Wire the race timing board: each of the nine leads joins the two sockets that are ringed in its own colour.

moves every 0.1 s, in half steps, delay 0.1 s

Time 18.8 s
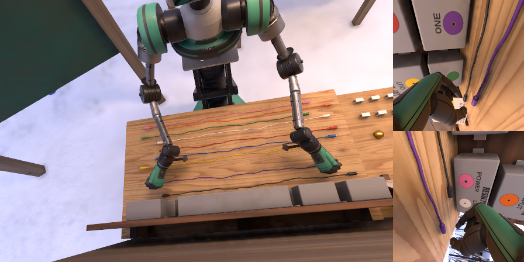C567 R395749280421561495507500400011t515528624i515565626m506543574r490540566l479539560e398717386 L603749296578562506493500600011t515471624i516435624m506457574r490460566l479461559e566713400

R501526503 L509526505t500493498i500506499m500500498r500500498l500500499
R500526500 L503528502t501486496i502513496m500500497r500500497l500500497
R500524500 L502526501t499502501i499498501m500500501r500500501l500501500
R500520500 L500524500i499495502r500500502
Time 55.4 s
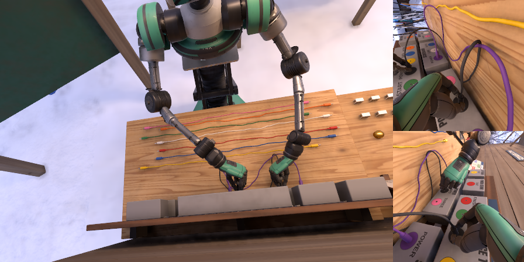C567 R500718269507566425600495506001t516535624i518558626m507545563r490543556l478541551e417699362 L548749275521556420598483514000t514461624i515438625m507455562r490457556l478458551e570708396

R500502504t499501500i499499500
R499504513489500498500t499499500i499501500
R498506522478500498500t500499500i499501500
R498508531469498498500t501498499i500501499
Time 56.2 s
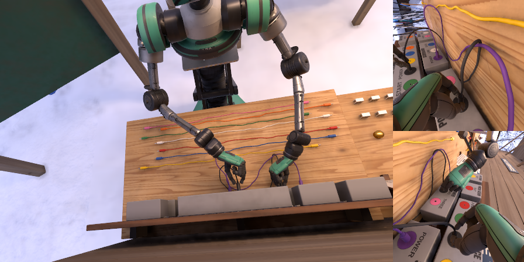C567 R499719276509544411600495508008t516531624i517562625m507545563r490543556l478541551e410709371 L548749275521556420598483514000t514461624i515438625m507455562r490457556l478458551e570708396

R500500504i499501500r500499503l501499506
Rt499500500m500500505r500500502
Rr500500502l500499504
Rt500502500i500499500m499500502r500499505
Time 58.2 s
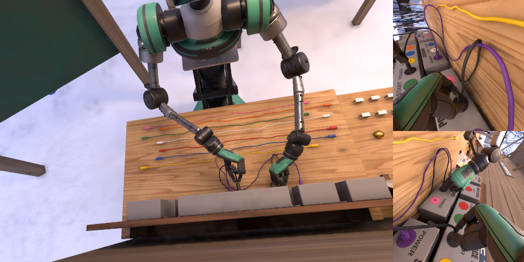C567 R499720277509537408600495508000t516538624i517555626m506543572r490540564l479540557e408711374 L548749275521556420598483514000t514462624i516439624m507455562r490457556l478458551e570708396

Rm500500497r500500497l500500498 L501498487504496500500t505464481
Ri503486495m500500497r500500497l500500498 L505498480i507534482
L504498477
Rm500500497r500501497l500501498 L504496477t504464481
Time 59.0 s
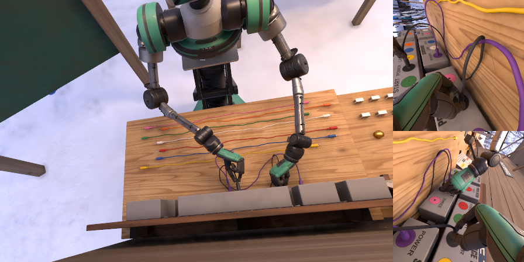C567 R499719277509537408600495508000t516538624i518554626m506544565r491541557l479541552e409711374 L549749273522559422597483515000t516461624i516439624m507455562r490457556l478458551e568706393

Rm500501498r499501499l500501499
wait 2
R502496497513504501500r500501499 L504500493t503469484i504527488
R504490493522506502500 L501500503t502474488i503522491
R504490486518506501500 L501500503t501477490i502519493
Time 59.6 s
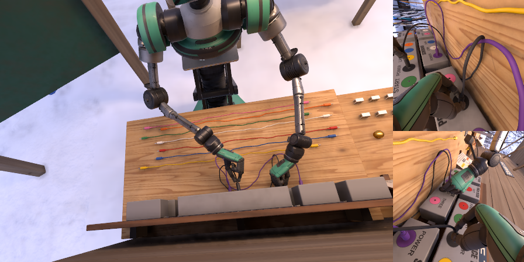C567 R499719277508540409600495507000t516538624i518554626m506545562r490542556l478542551e409711374 L549749273522558422597483515000t516461624i517439624m507455562r490457556l478458551e568706393

R498496480 Lt502480492i503516494
R494498478 Lt503481493i503515495
R495498476 Lt503483494i502514496
R498498476 Lt502484494i501513496
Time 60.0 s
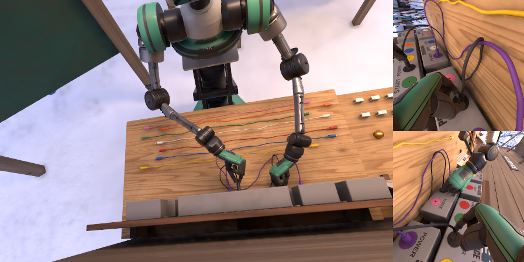C567 R499719276506548412600495504000t517538624i518554626m506545562r490543556l478542551e411709371 L549749273522558421597483515000t515461624i517438625m507455562r490457556l478458551e568707394

R495498476 Lt502485494
R494498478 Li502512496
Lt503486495
Lt502486495
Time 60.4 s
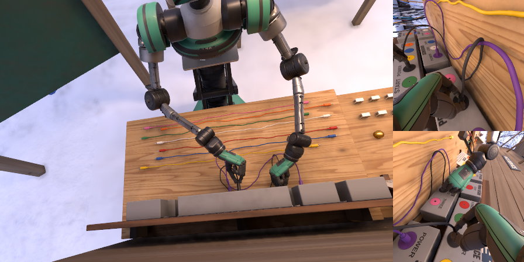C567 R500719276506548412600495505000t517539624i519554626m506545562r490543556l478542551e411708371 L549749273522558421597483515000t515461624i516437625m507455562r490457556l478458551e568707394

Lt502487495
R495498481499500502500
R494496487506498501500
R494492494511496502500
R496494488 Li501511497
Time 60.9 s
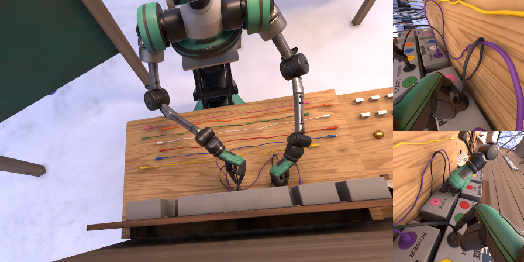C567 R499718276507550413600495505000t517538624i518554626m506545562r490543556l478542551e411708370 L549749273522558421597483515000t515461624i516437625m507455562r490457556l478458551e568707394

R496496479 Lt502489496i500509497
R495498476500500500500 Lt502492498i500505499
R495498474 Lt502493498m500500502r500501500
R495500474 Lt502492498i501507498l500501501
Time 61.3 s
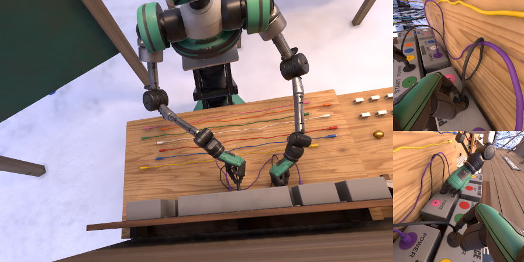C567 R499718275508553416600495507000t517538624i518555626m506545562r490543556l478542551e411706368 L549749273522558422597483515000t515461624i515437625m507455562r490457556l478458551e568707394

R496502479 Lt502491497i501509497m500500501
Lt502495498i501506498
Lt502493498i501507498m500500501r500500501
Lt502492498i501508498
Lt502490497i501509498m499500500r500499500l501499500
Lt502489496i502511497l501499499
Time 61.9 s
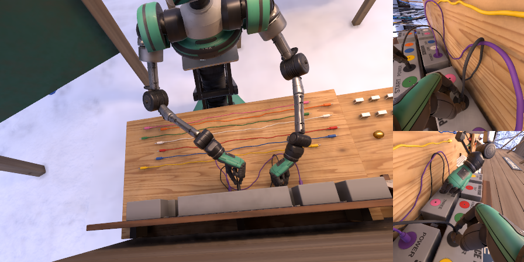C567 R499718274509553416600495507000t517538624i518555626m506545562r490543556l478542551e411705368 L549749273522558421597483515000t516461625i515436625m506456564r490457557l478459552e568707394

R497500486 L500502500t502488495i502513496m500499499r499499499
R497500493 Ll500500499
R498500499 L501500503t502488496m500500499
R499500502 Lr500500499
R499500502 Lt502489497i501511497
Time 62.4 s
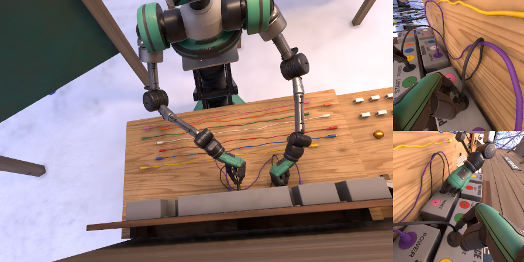C567 R499718275508553416600495507000t516538624i518555626m506545562r490543556l478542551e411705368 L549749273522558422597483515000t515461624i516437625m506455563r490457556l478458551e569707394

Lt503488496i502512496
Lt502492498i501508498
Lt502493498i501507498
Rt501513496 Lt502494498i501506498
Rt500507497i500491496m500500503r500499502l500499501 Lt500498499i500502499
R501500498t499496500i498503499m500499506r500498506l501498505 L500500500t500501500i501500500
Rt499488500i497512499m500497509r500497507l500499506 Li500499500
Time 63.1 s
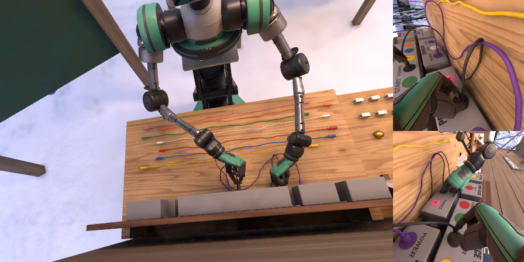C567 R499718275508553415600495507000t516538624i518555626m506545563r490542556l478542551e411706369 L549749274522558422597483515000t515461624i516436625m506455563r490457556l478458551e569707394

R500500500t500487500i498513499m500499505r500499507l501498507 Lt500502500i500499500
R501500503t500490500i498511500 L501500503t501503500i500498500
R500498507t500499500i499502500m500500502r500501503 L501498505
R497494524t500501500i500500501m500500502l500500501 L500494523500498500500t500509500i500495500m500501504r500501502l500501501
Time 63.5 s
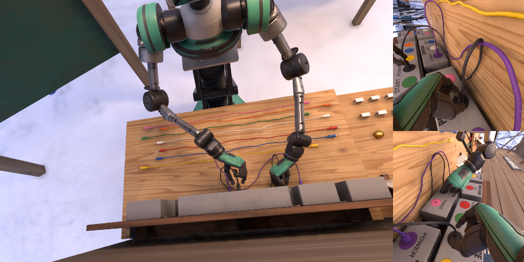C567 R499718275508553415600495507014t515526624i515567625m506543570r490540564l479539559e411706369 L549749274522558422597483515004t515463625i516434625m506455563r490457556l478458551e569707394

R497490545500502500500m500500502r500500501 L496492546500496500500t500509500i500497500m500501506r500502506l501502505
R497484571502510501500i500499500m500501502 L492488568504484498500i499499500m500500506r500501504l500501504
R497476587503518499500 L489482577507472497500i499502500m500500506r500503504l500500504
R491472597504528500500m500501502e515550558 L488478574512466496500i499503500m500500502r500502504l501501504
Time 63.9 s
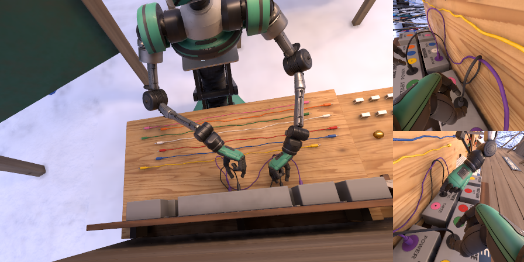C567 R499717283506553415600496504013t515527624i515568626m506543573r490540566l479539560e409710373 L548747282527558423596482520014t515472625i516430625m506456568r490459560l478460554e574708402

R480470593505534503500 L491478567515466495500m500500502l501501504
R451478574508538502500 L498480557519466492500m500500502l501501503
R425488551508538502500 L510482550520464493500i500501500r500499502e486516512
R412500531508538502500 L523486544522464494500m500500502
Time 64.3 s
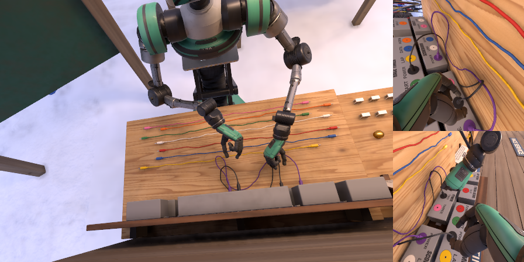C567 R494712301488556418598497483013t515527624i515567625m506544574r490540566l479539560e411718383 L547743297545563437589476540014t515473625i515432625m506456571r490461564l479461559e575711411

R409502520510538503500 L534490537522466494500m500500502
R408506513510538503500 L543494533523466497500
R410506509508538502500 L548494529519464500500
R410508507508540502500 L554494527516464500500
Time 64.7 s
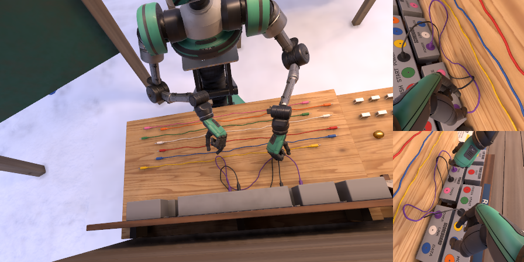C567 R474712307467561428591500458013t515527624i515567625m506544574r490540566l479539560e406721390 L554741306560569460576466556014t515473625i515433625m506457574r490460566l479461559e574712411

R408508506506540501500 L556496527512464503500
R407510503504538500500 L565498525507462504500
R408510501503538499500 L566500526501462503500
R408512501502538501500 L566500526493462503500
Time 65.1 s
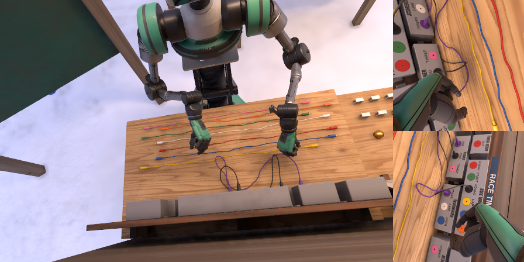C567 R455714308449564442577502436013t515527624i515567625m506544574r490540566l479539560e402722395 L567740312567573483560462571013t515473625i515433625m506457574r490460566l479461559e575711412

R408516501500540500500 L566500526487464502500
R408520501500538500500 L566502523480466498500e502508543
R407524503497538501500 L561502523477468496500
R406530502496538502500 L558504523475470495500
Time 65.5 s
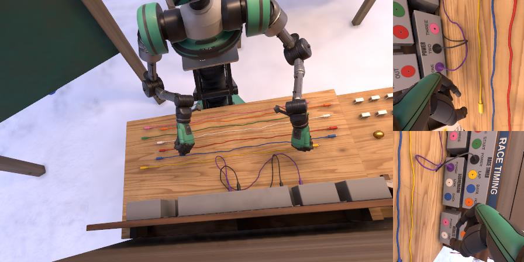C567 R435718309436564458556502417013t515527624i515567625m506544574r490540566l479539560e398723400 L581740317569572494540470587013t515473625i515433625m506457574r490460566l479461559e577712419

R407538500496538502500 L558506523475472492500
R414552500496536502500 L559508521474472489500
R423566501496536502500 L561510523477472488500
R440578499498532503500 L565516525479470488500
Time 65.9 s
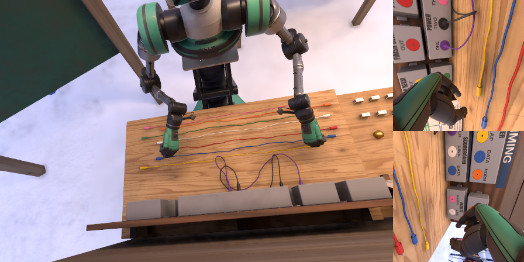C567 R416726310426563475532500405013t515527624i515567625m506544574r490540566l479539560e394723406 L593741322573568495520485597013t515473625i515433625m506457574r490460566l479461559e576714428

R454582498499530502500 L566524526481470489500
R470578499499522502500 L561534523485472491500
R479566499500514500500 L553538517491476495500
R486552501500508500500 L539536512497484498500
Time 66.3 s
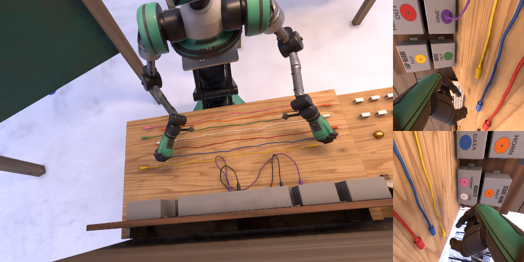C567 R406740311422562490513500401013t515527624i515567625m506544574r490540566l479539560e395725410 L605744327578563501501497600013t515473625i515433625m506457574r490460566l479461559e572717434

R488536500 L527526509498494499500
R495520501 L513516505
hold
L500500500
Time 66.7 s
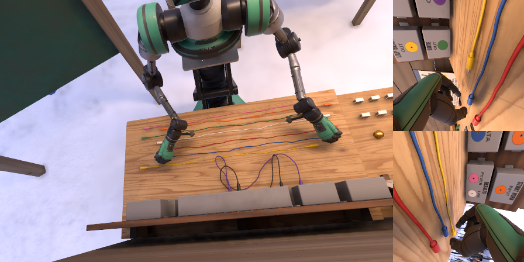C567 R403750311422562494508500400013t515527624i515567625m506544574r490540566l479539560e396725412 L613751330579562506492500600013t515473625i515433625m506457574r490460566l479461559e571718434

hold
hold
hold
L498498499
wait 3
R499508502t500501500i500498500 L499506502t500498500i500502500
R499518506500498500500t500506499i501493499m500500499r500500499l500500499 L498516503t500492498i501507498m500500499r500500499l500500499
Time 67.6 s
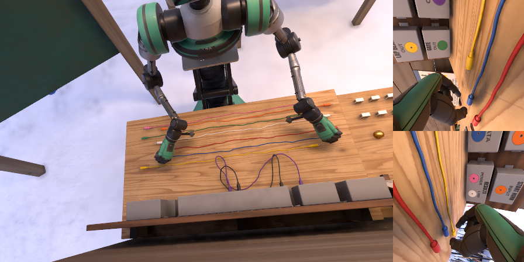C567 R403750311422562494508500400013t515527624i515567625m506544574r490540566l479539560e396725412 L612751330579561506492500600013t515473625i515433625m506457574r490460566l479461559e571718434

R499524506t500501500i500498500m499500500r500500501l501500500 L496522502t500498500i500502500m500500501r500500501l500500501
R500522504t501507498i501493498m500500499r500500499l500500499 L497520501t501493498i501506498m500500499r500500499l500500499
R500520500t500498501i500502501m500500501r500500501l500500501 L500516500t500503501i500498501m500500501r500500501l500500501
R500516500t500500501i500499501 L500514500t500498500i500501500m500499500r500499500l501500500
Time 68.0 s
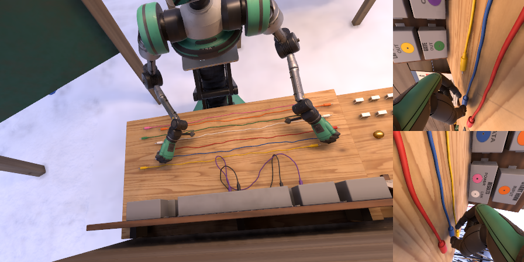C567 R403754312422562493509500400007t515531624i516562625m506544574r490540566l479539559e395725413 L612755330579561506492500600007t515468624i516437625m506457574r490460566l479461559e569718434

R500510500t499501501i499504501 L500510500t499502501i499497501m500500501r500500501
Rt500504500 Lt500497501i500503501
R500502500t500505500 Lt501496501
Rt500505500 Lt500495500i500504500
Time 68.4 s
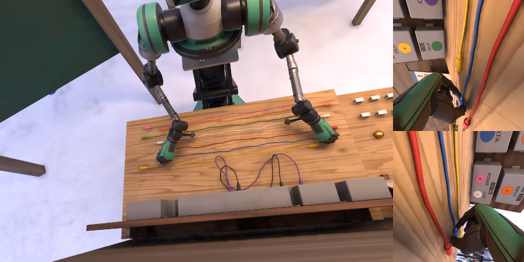C567 R403757312422562493509500400006t515532624i515564626m506544575r490540567l478539560e396725414 L612757330579561506492500600006t514468624i515437625m507457574r490460566l479461560e569719434

Rt500504500 Lt501493500i501507500
Rt500505500 Lt501497500i501505500
Rt500504500 Lt501493497i501508497m500500499r500500499
R500496500t501505500 L502500501t502486494i502514494m500500497r500500497l500500498
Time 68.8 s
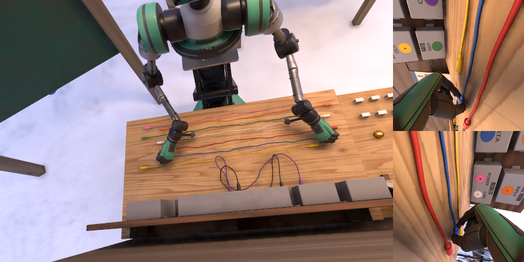C567 R403757312422562493509500400002t515537625i515565625m506544575r490540567l478539560e396725414 L612756330579561506492500600002t514465626i515439627m507457574r490460566l479461560e569719434

R502488501t501504499i501494499m500500499r500500499l501500499 L502490501t502481492i503518492l500500497
R502476501t501508497i501488497m500500497r500500497l501500497 L499478502t502485495i503515495m500500497r500500497
R504464500t500505497i501490497 L496464500t501490497i501509497m500500497r500500497l501500497
R506458501t500508497i501491498m500500497r500500497l501500497 L493458500t501492498i501508498m500500497r500500497
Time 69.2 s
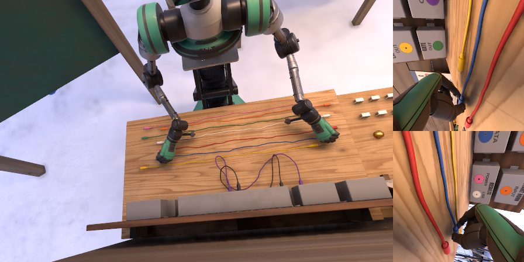C567 R403755312422562493509500400000t515539625i515563625m506544574r490540565l479539559e396725414 L612755330579561506492500600000t515464624i516441625m507457572r490460563l479461557e569718434

R511460502t501509497m500500497r500500497l501500497 L491458499m500500497r500500497l501499498
R512464500m500500497r500500497 L488464500m500500497r500500497l500500498
R509478501m500500497r500500497l500500498 L491478499m500500497l500500498
hold
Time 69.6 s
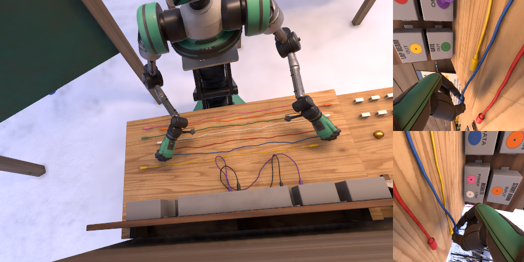C567 R405747312422562493509500400000t515538624i515562626m506544570r490540561l479539555e396725412 L610747330579562506492500600001t515464624i515440626m507456568r490460560l479460554e571718435

R502500501m500500497r500501497l500501498 Lm500500497r500499499l500499499
hold
Rm500500497
Rm500500497r500501499l500501499 Lm500499499r499499499l500499499
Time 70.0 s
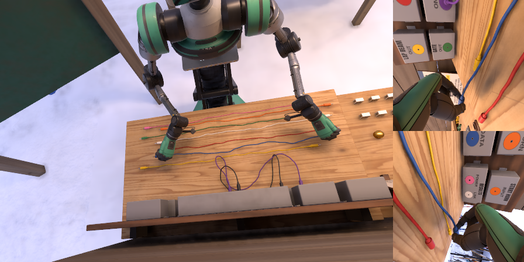C567 R405746313422562493509500400000t515538624i515563626m507544567r490541558l479540553e397725412 L610746330579562506492500600001t515464624i515440626m507456565r491460558l479460553e571718434

L490488497500504500500
L475468492499512502500
Rr499501499l500501499 L454446487498520503500r500498499
L440432483497528505500
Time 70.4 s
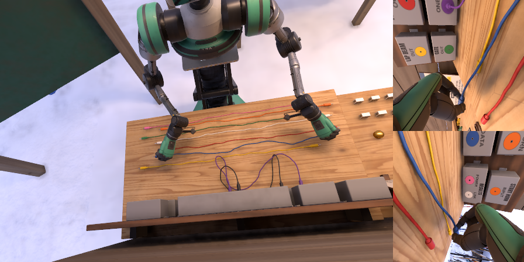C567 R405746313422562493509500400000t515538624i515563626m507544564r490541558l479541552e397725412 L608744329579562505494500600002t515464624i515440626m507455564r490459557l478459552e571717435

L428428480497534505500
L417434479494538506500t501490497i502510497
L409446481494538506500t501488496i502512496
L405458480496538507500t501486495i502514495m500500499
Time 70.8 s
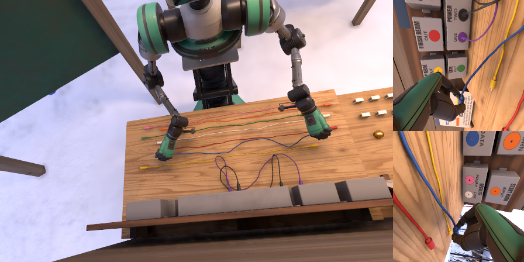C567 R405746313422562493509500400000t515538624i515563626m507544564r490542557l478542551e397725412 L593729324575564484518503598002t515464624i516440626m507455564r490457557l478459552e576714436

R508494495502492501500 L404468482496540507500t502485495i502515494l500499499
R523486486502478504500 L405476483496540507500t502483494i503517493r500500499
R534480478502468504500 L406482486494540506500
R539482481503462502500 L406484486493540508500
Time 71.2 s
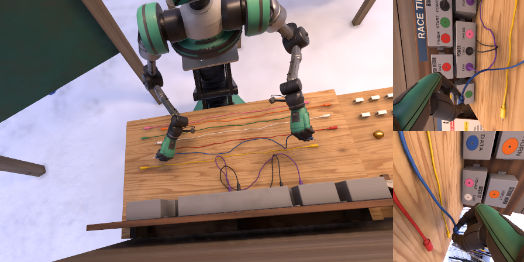C567 R407745311422561488516501401000t515538624i515563626m507544564r490542557l478542551e396725411 L572722319564567463545507589001t514464624i516441625m507455563r490457556l478458551e578712435

R541488485503462502500i502491497m500501500 L406488486495540509500
R541492490505462503500r500501499 L407490484496540507500
R540494491505462503500i501492498m500501499 L407492484496540507500
R539496493503460502500t501510497i501491498e464484495 L407492484493540508500
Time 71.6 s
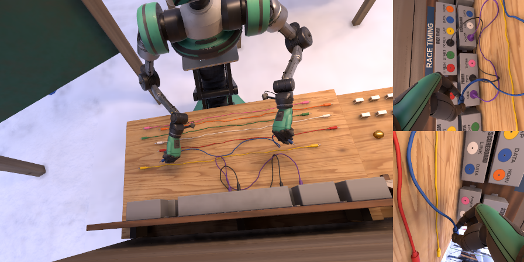C567 R416742307426560469541504409000t515538624i516562625m507545564r490542557l478542551e391723410 L552720316548568444567512573001t514464624i516441625m507455563r490457556l478458551e580710432

R538498495503460502500t501511496i501489497 L407494484493540508500
R535498495503462502500t501513496i502487496 L405496483496540507500
R537498496503462502500t502515495i502486495 L404496482496540507500
R537500496505462503500t502516494i503484494 L401496483496540507500
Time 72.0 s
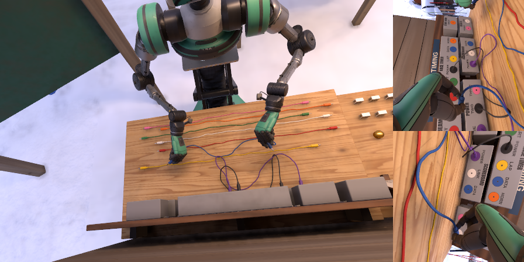C567 R423741305434559453562507422000t515539624i515562626m507545563r490543556l478542551e385720409 L534719313530567433582517554001t514464624i516441625m507455563r490457556l478458551e582709425

R536500494505460503500t502518493i502483494 L399496482495540509500
R536500494505460503500 L396496480495540509500
R535500493503462502500 L393498476494538506500
R535500493503462502500i503483494 L390498474494536506500
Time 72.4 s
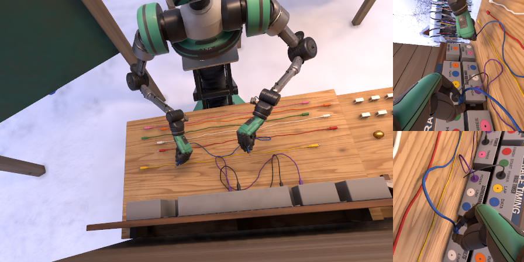C567 R432741303448559438581511442000t514539624i515562625m507545563r490543556l478542551e379715406 L513718309507566425593523529001t514464624i516441625m507455563r490457556l478458551e580708414

R536502491505462503500 L389498471497530505500
R535502488505462503500 L389498471498520503500
R535504484505460503500 L389498467499512502500
R535504481506460501500 L391500460
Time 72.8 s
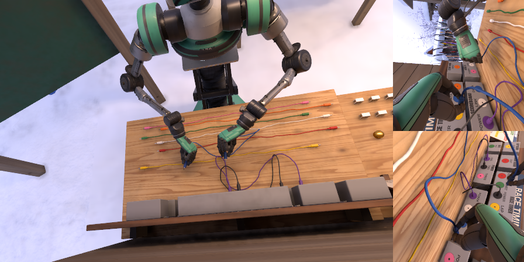C567 R441741301467560427594515469000t514539624i516562625m507545563r490543556l478542551e374710401 L487718302487564424596527506001t514464624i516441625m507455563r490457556l478458551e570709399

R531506475506462501500 L408502443
R527510467503462502500 L438508424
R522514452503466502500 L472510414t503482494
R514518434502476501500 L495508415
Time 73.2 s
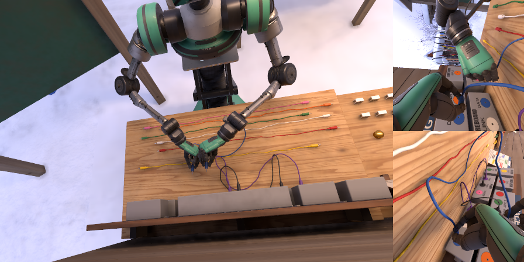C567 R448742295487562422598517497000t514539624i516562625m507545563r490543556l478542551e373704391 L469719291484564425596527503001t514464624i516441625m507455563r490457556l478458551e554710386

R510518425503486499500 L505504426
R506514427 L506502443
R505506438 L504498465
R505502452 L502498485t503485495i503514495
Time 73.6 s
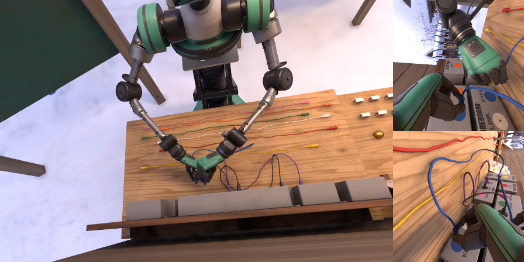C567 R451746282495563422598518508000t514539624i516562625m507545563r490543556l478542551e379701380 L468721277484564425596528503001t514464624i516441625m507455563r490457556l478458551e548704378

R504498470 Lt502490497i501509497
Rt503512496i502488496 Lt502492498i501508498
Rt503508498i501493498
R499500502 Lm500500501r500500501l500500501
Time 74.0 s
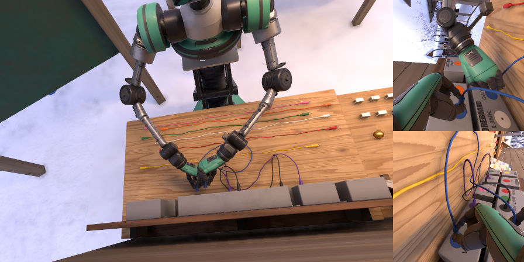C567 R452746273496563422598517509000t514539624i516562625m507545563r490543556l478542551e384700376 L468721274484564425596528503002t515464625i516440625m507455563r490457556l478458551e547703376

Rt501508498i501492498
Rt500509497m500500501
R500500500 L501500498498498499500
R500500493497498501500 L501498491498494499500
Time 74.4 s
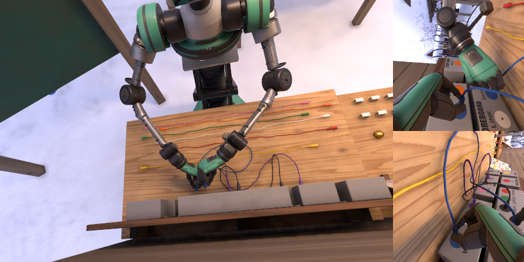C567 R452746274496563422598517509001t516538625i515563625m507545563r490543556l478542551e384701376 L468721274484564425596528504002t515464625i516440626m507455563r490457557l478458551e547703376

R498500487 L498498485500492500500
R499500486 L499498483
R501500487 L502498485500496500500
R502498489 L502498489
